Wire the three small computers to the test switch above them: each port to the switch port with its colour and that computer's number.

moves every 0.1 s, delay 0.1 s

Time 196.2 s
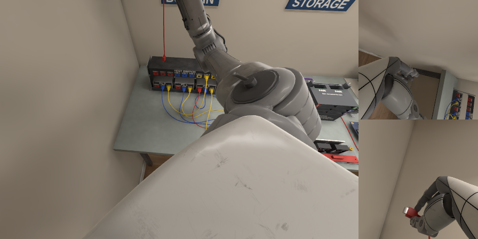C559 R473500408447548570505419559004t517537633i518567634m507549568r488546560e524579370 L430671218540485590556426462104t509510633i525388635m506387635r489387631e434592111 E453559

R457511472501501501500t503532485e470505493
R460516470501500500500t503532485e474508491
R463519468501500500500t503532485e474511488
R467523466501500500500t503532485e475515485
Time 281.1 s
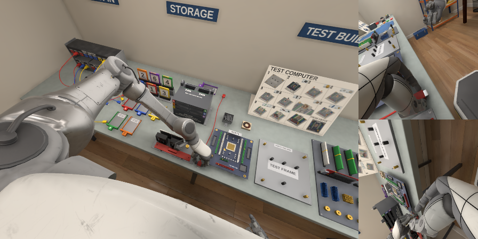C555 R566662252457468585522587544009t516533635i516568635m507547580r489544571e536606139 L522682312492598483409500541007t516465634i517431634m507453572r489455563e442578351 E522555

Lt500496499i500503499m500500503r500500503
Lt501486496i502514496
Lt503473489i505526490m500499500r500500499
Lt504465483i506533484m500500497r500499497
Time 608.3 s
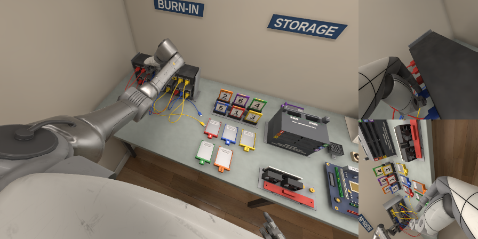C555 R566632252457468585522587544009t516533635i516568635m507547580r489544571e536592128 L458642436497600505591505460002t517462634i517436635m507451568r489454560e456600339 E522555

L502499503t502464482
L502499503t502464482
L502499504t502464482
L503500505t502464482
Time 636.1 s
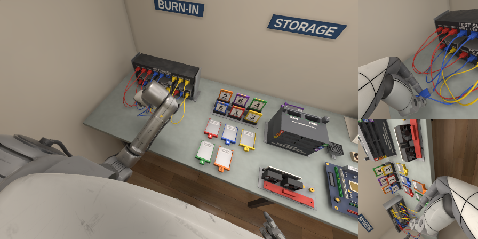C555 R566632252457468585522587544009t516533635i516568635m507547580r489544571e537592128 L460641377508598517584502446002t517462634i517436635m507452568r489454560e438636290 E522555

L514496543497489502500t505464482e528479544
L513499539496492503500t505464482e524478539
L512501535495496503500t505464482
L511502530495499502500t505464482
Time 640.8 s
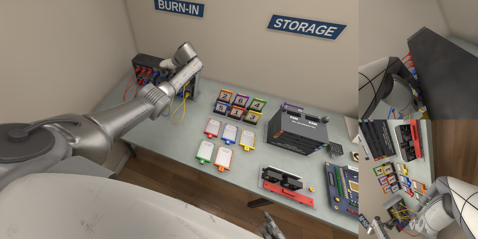C555 R566632252457468585522587544009t516533635i516568635m507547580r489544571e537592129 L479642431494600504593508465002t517462633i517436635m507452568r489454560e473595339 E522555

L500500499t500501500i500501500
L500500499i500499500
L500500499t500501500
L499498498t500501500
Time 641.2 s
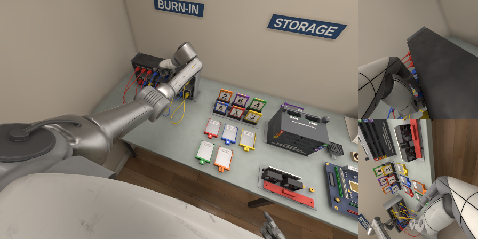C555 R566632252457468585522587544009t516533635i516568635m507547580r489544571e536592128 L478642430494600505593507465005t516463634i517433636m507452568r489454560e472597337 E522555

L498495496t500502500i500500499
L497492495t500503500i500498499
L497490495
L497488494t500502500m500500502r500501502
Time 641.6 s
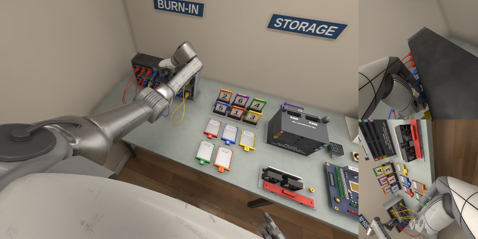C555 R565632252457468585522587544009t516533635i516568635m507547580r489544571e536592128 L478641429494600505593507465007t516465634i517432635m507452568r489454560e471598336 E522555

L497487492t499504500i499498500m500503504r500501506
L495487484t499507500i500495500m500501508r500503507
L492488475t499509500i500492500m500500505r500502507e485520488
L490489466t499507500m500500503r500501505
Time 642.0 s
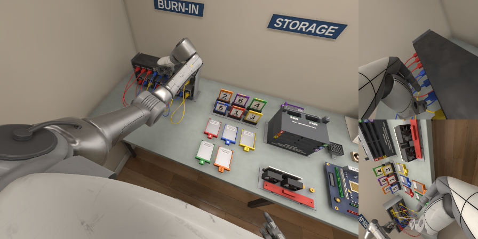C555 R565632252457468585522587544009t516533635i516568635m507547580r489544571e536592128 L477635425494600505593507465013t515470634i516428635m507454572r489455565e468602334 E522555

L489488460m500500502
L490486457m500500505r500500502e505527470
L489486455e523526463
L489487455e528522462
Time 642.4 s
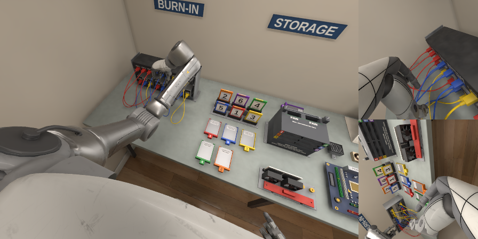C555 R566632252457469585522587544009t516533635i516568635m507547580r489544571e537592128 L473630409495600506593507464023t514476634i516422635m507453577r489457571e464614324 E522555

L489488456e525517464
L489488459e521513469
L489489463e517510473
L491491469e514507478
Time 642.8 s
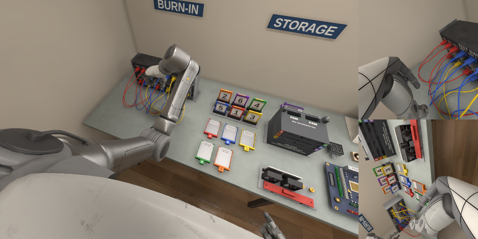C555 R565632252457468585522587544009t516533635i516568635m507547580r489544571e536592128 L468624390495600506593507465023t514477634i516422635m507453580r489457571e474623308 E522555

L493492474e511505482
L494494479e508503486
L495495483e507502489
L497497489e504501493
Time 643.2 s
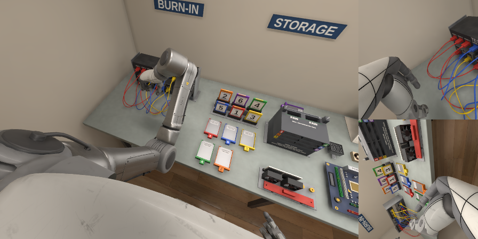C555 R566632252457468585522587544009t516533635i516568635m507547580r489544571e536592128 L465621379495600506593507465023t514477634i516422635m507453580r489457571e479625300 E522555

Le502501498
L499499499
hold
hold
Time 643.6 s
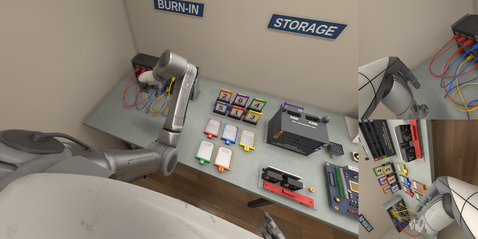C555 R566632252457468585522587544009t516533635i516568635m507547580r489544571e536592128 L464620376494600505593507465023t514477634i516422635m507453580r489457571e480626298 E522555

hold
L498499499
L498498498
hold
hold
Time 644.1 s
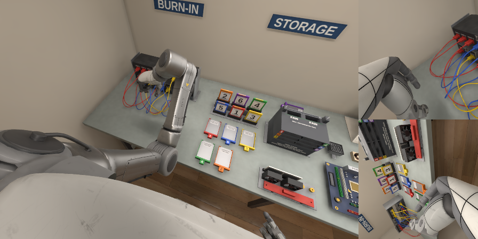C555 R566632252457468585522587544009t516533635i516568635m507547580r489544571e536592128 L464620376494600505593507465023t514477634i516422635m507453580r489457571e480626298 E522555

hold
hold
hold
hold
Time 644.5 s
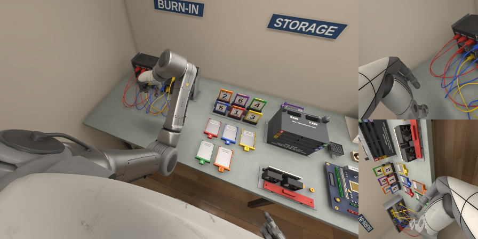C555 R566632252457468585522587544009t516533635i516568635m507547580r489544571e536592128 L464620376494600505593507465023t514477634i516422635m507453580r489457571e480626298 E522555

hold
hold
hold
hold
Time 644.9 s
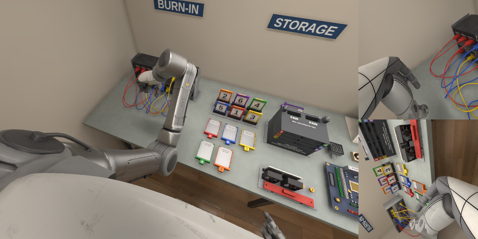C555 R566632252457468585522587544009t516533635i516568635m507547580r489544571e536592128 L464620376494600505593507465023t514477634i516422635m507453580r489457571e480626298 E522555

done
